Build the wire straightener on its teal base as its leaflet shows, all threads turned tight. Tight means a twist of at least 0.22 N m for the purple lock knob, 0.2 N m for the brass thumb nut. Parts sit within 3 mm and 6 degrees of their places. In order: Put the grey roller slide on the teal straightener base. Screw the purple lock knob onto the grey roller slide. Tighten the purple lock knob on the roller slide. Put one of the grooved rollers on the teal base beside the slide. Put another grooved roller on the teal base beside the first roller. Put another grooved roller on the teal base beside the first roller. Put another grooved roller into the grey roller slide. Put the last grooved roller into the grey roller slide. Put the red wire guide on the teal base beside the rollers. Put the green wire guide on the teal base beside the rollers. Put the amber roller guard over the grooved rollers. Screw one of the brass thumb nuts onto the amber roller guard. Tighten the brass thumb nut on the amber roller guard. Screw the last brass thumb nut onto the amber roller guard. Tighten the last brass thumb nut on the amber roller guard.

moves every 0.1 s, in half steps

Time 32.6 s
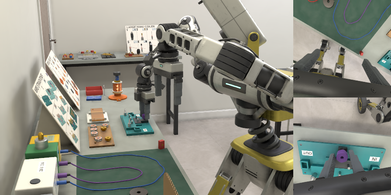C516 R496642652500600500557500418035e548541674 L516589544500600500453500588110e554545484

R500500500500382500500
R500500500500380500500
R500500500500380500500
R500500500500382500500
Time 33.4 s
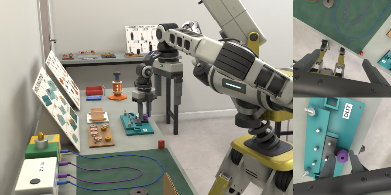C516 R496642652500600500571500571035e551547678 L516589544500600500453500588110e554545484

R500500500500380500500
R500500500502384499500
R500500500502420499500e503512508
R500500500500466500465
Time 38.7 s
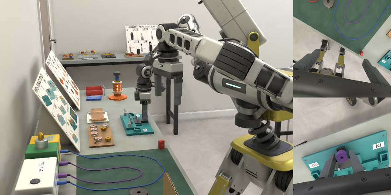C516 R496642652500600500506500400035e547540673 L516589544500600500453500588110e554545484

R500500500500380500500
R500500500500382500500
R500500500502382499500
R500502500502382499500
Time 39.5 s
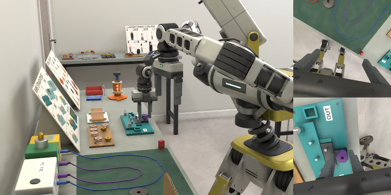C516 R496642652500600500597500524035e551547678 L516589544500600500453500588110e554545484

R500500500500382500500
R500500500502380499500
R500500500502380499500
R500500500500384500500
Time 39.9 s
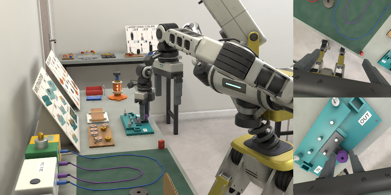C516 R496642652500600500544500590035e552549679 L516589544500600500453500588110e554545484

R500500500500422500500
R500500500500468500465
hold
hold
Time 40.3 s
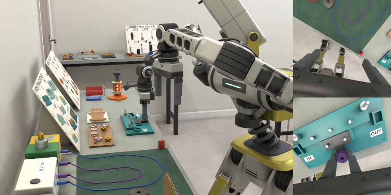C516 R496642652500600500499500600027e552550679 L516589544500600500453500588110e554545484

R500500500500500500500
R500500500500502500500
R500500500500540500500
R500500500500586500500e496498498
R500500500500612500500
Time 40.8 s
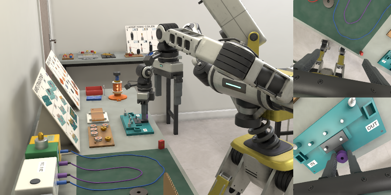C516 R496642652500600500519500598027e552549679 L516589544500600500453500588110e554545484

R500500500500618500500
R500500500500618500500
R499500498500618500500
R499500498500620500500
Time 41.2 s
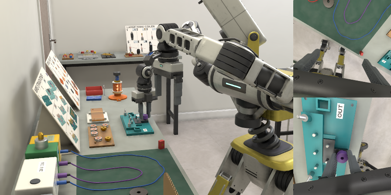C516 R497642652500600500592500540027e551547678 L516589544500600500453500588110e554545484

R499500498498620501500e496492495
R499500498498618501500
R499500498498618501500
R499500498498618501500
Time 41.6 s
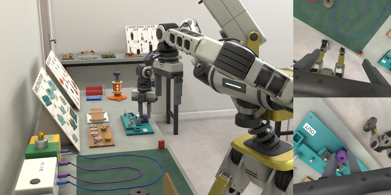C516 R497642652500600500590500456027e549544676 L516589544500600500453500588110e554545484

R499500498498618501500
R499500498501620502500
R497500500501620502500
R497500500501618502500e493488490
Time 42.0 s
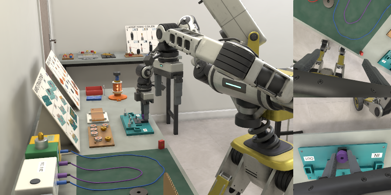C516 R497642652501600500534500406027e547540674 L516589544500600500453500588110e554545484

R497500500501618502500
R497500500501618502500
R497500500501620502500
R497500500501620502500
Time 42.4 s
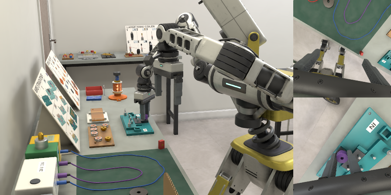C516 R497642652501600500450500413027e545537671 L516589544500600500453500588110e554545484

R497500500501618502500
R497500500500618500500
R497500500500618500500
R497500500500618500500
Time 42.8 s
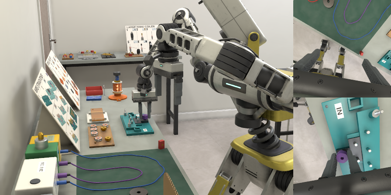C516 R497642652500600500400500494027e541531665 L516589544500600500453500588110e554545484

R498500501500616500500
R498500501500580500500
R498500501500534500500e492494493
hold
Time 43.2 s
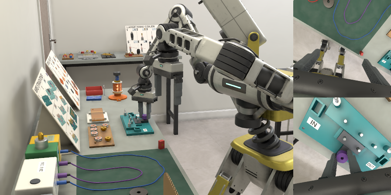C516 R497642652500600499413500549027e537528660 L516589544500600500453500588110e554545484

hold
R500500500500498500510
R500500500500498500508
hold
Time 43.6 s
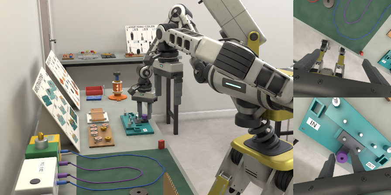C516 R496642652500600499413500549036e537528660 L516589544500600500453500588110e554545484

R500500500
R500500500500498500500
R500500500500462500500
R500500500500414500500
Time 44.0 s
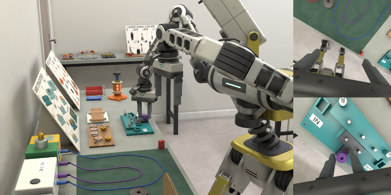C516 R496642652500600499405500531035e538528661 L516589544500600500453500588110e554545483

R500502500500388500500
R501502502500382500500
R500500500500382500500
R500500500501382502500
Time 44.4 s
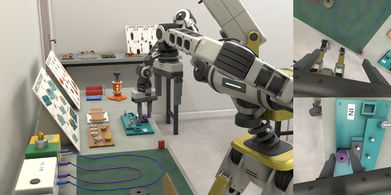C516 R496642652500600499410500457035e543534668 L516589544500600500453500588110e554545483

R500500500501382502500
R500500500500382500500
R500500500502382499500
R500500500502382499500e514526519
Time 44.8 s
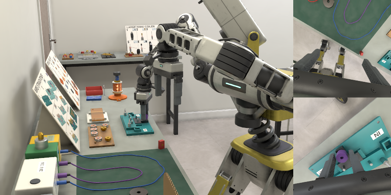C516 R496642652500600500474500403035e546538672 L516589544500600500453500588110e554545483

R500500500500382500500
R500500500500382500500
R500500500500382500500
R500500500500382500500
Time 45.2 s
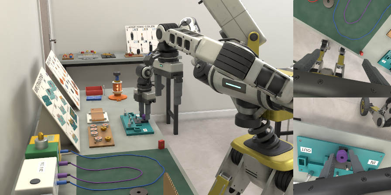C516 R496642652500600500566500425035e549543675 L516589544500600500453500588110e554545484

R500500500500382500500
R500500500502380499500
R500500500502380499500
R500500500500382500500
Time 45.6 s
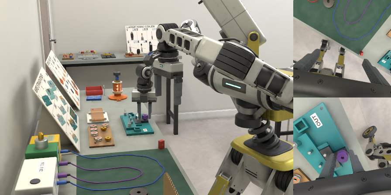C516 R496642652500600501600500502035e550546677 L516589544500600500453500588110e554545484

R500500500500382500500
R500502500500382500500
R500500500499382498500
R500500500502382499500e507516510
